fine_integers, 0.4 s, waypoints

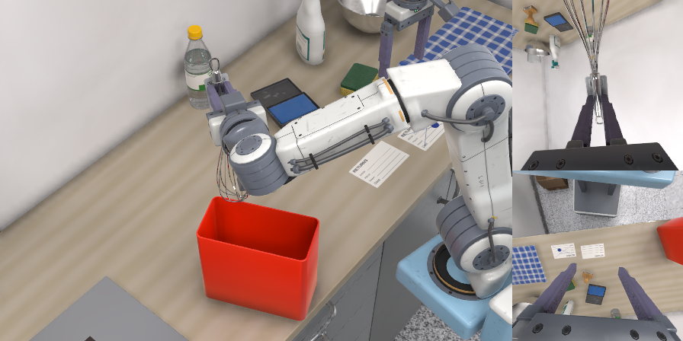R 601 49 323, 0 0 -100, 0 100 0, 80. L 643 424 430, 90 -36 -26, 35 93 -5, 15. Camera -133 914 1215, 56 -40 -73, -61 -79 -3
60114,4881,32257,-4,-31409,-7,8000,64341,42449,42985,2976,18253,-3022,1472

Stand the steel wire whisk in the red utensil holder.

60113,4876,32267,-6,-31416,6,8000,60938,45903,43378,2871,17529,-3107,10
